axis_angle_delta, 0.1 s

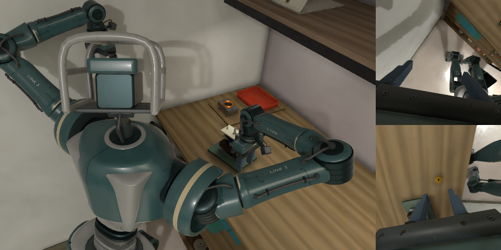R 390 -169 142, 0 0 -100, -98 18 0, 43. L 282 389 373, 0 0 -100, 0 -100 0, 110. Base. Camera -349 -486 930, 62 48 -62, 61 -79 1

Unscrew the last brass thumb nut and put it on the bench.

right position: 0.5 0.3 3.1; rotation: 0.00 0.00 -1.00 4.5
left position: 0.0 0.0 0.0
base: 0.0 0.0 0.0
